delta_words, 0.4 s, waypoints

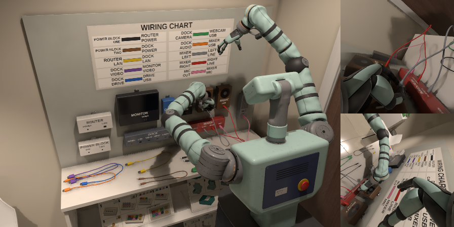R 293 315 1214, 12 85 52, -98 18 -7, 81, tips 13 -10 103, 18 89 104, 3 90 105. L 217 685 1279, -11 94 31, -94 0 -35, 0, tips 16 -29 92, 16 -46 92, 5 -38 53. Base. Camera 921, 0 48 88, 100 -1 0

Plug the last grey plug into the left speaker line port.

R away 1t500500500i500500500 L left 4 down 1 away 4 tipaway 0 close 1t501478484i503519485m500500500 B500500500
